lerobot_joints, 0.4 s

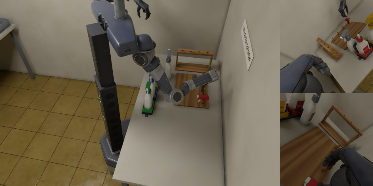R joints 48 43 -61 67 70 -75 -67, 523 -216 165, -1 0 -100, 38 93 -1, 39, tips 14 19 124, 23 73 125, 6 74 125, -10 40 66, -22 39 60. L joints 96 96 -89 75 130 -80 -73, 381 498 415, 0 1 -100, -65 76 0, 49, tips 15 -15 124, 23 -78 126, 6 -79 125, -10 -40 66, -22 -40 59. Torso joints 700. Base. Camera -326 -1173 1331, 26 66 -71, 92 -39 -3
{"right_j1.pos": 48.2, "right_j2.pos": 42.6, "right_j3.pos": -61.1, "right_j4.pos": 67.0, "right_j5.pos": 69.8, "right_j6.pos": -75.1, "right_j7.pos": -66.5, "right_grip.pos": 41, "right_thumb_x.pos": 14.5, "right_thumb_y.pos": 19.3, "right_thumb_z.pos": 124.0, "right_index_x.pos": 23.3, "right_index_y.pos": 73.3, "right_index_z.pos": 125.4, "right_middle_x.pos": 6.3, "right_middle_y.pos": 73.9, "right_middle_z.pos": 125.0, "right_ring_x.pos": -9.7, "right_ring_y.pos": 39.7, "right_ring_z.pos": 65.6, "right_little_x.pos": -21.6, "right_little_y.pos": 39.0, "right_little_z.pos": 59.8, "left_j1.pos": 96.0, "left_j2.pos": 95.9, "left_j3.pos": -88.9, "left_j4.pos": 75.0, "left_j5.pos": 130.3, "left_j6.pos": -80.4, "left_j7.pos": -72.9, "left_grip.pos": 51, "left_thumb_x.pos": 15.0, "left_thumb_y.pos": -14.8, "left_thumb_z.pos": 124.5, "left_index_x.pos": 23.1, "left_index_y.pos": -78.2, "left_index_z.pos": 125.7, "left_middle_x.pos": 6.1, "left_middle_y.pos": -78.8, "left_middle_z.pos": 125.4, "left_ring_x.pos": -9.9, "left_ring_y.pos": -40.0, "left_ring_z.pos": 65.9, "left_little_x.pos": -21.7, "left_little_y.pos": -39.5, "left_little_z.pos": 59.2, "t1.pos": 700.3, "forward.pos": 0.0, "left.pos": 0.0, "turn_left.pos": 0.0}

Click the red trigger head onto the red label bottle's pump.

{"right_j1.pos": 46.5, "right_j2.pos": 42.8, "right_j3.pos": -58.2, "right_j4.pos": 58.4, "right_j5.pos": 68.7, "right_j6.pos": -67.8, "right_j7.pos": -66.5, "right_grip.pos": 41, "right_thumb_x.pos": 14.6, "right_thumb_y.pos": 19.2, "right_thumb_z.pos": 124.0, "right_index_x.pos": 23.3, "right_index_y.pos": 74.0, "right_index_z.pos": 125.2, "right_middle_x.pos": 6.3, "right_middle_y.pos": 74.3, "right_middle_z.pos": 125.0, "right_ring_x.pos": -9.8, "right_ring_y.pos": 39.5, "right_ring_z.pos": 65.4, "right_little_x.pos": -21.3, "right_little_y.pos": 39.1, "right_little_z.pos": 59.4, "left_j1.pos": 96.0, "left_j2.pos": 95.9, "left_j3.pos": -88.9, "left_j4.pos": 75.0, "left_j5.pos": 130.3, "left_j6.pos": -80.4, "left_j7.pos": -72.9, "left_grip.pos": 51, "left_thumb_x.pos": 15.6, "left_thumb_y.pos": -14.4, "left_thumb_z.pos": 124.5, "left_index_x.pos": 23.0, "left_index_y.pos": -78.6, "left_index_z.pos": 125.7, "left_middle_x.pos": 6.4, "left_middle_y.pos": -78.0, "left_middle_z.pos": 125.4, "left_ring_x.pos": -10.0, "left_ring_y.pos": -39.9, "left_ring_z.pos": 65.8, "left_little_x.pos": -21.4, "left_little_y.pos": -39.5, "left_little_z.pos": 58.9, "t1.pos": 700.3, "forward.pos": 0.0, "left.pos": 0.0, "turn_left.pos": 0.0}
